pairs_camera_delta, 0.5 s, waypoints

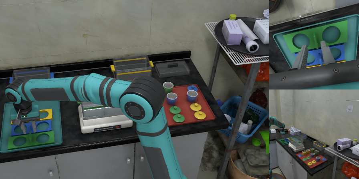R -456 175 1445, -2 76 65, -98 12 -17, 32. Base. Camera 1893, 2 -76 -65

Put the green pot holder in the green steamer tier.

position x=-6 y=+34 z=+33 rotation rx=-0.3 ry=-0.6 rz=+0.0 | base forward=+0 left=+0 turn_left=+0.0
